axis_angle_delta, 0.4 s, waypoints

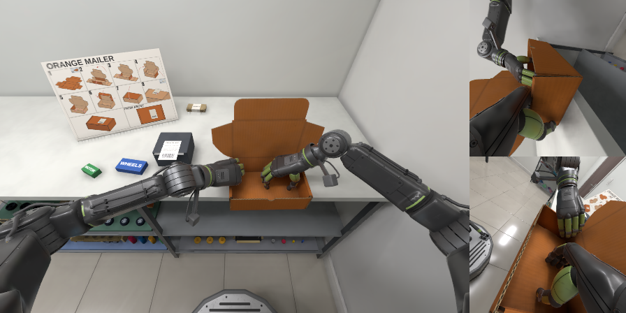R 452 -144 817, 0 1 -100, 16 99 1, 55, tips 13 13 124, 21 83 126, 4 84 125, -13 85 122, -27 87 110. L 486 14 833, 69 -4 -72, -1 100 -7, 10, tips 15 -34 125, 21 -58 126, 4 -59 126, -12 -62 121, -27 -61 109. Base. Head 0 47. Camera 100 0 1337, 68 0 -73, 0 -100 0

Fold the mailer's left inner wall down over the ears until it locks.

right position: -0.3 -0.3 -1.2; rotation: -0.53 0.85 0.06 0.7; gripper: 5.7; thumb: 0.2 -0.2 0.1; index: 0.0 -0.1 -0.1; middle: 0.0 0.0 0.0; ring: 0.0 -0.1 0.0
left position: -0.1 0.0 -0.9; rotation: -0.93 -0.13 0.33 0.9; gripper: 0.0; thumb: 0.1 -0.4 -0.1; index: 0.0 0.3 -0.1; middle: 0.0 0.2 -0.1; ring: 0.0 -0.1 0.0; little: 0.0 0.3 -0.1
base: 0.0 0.0 0.0
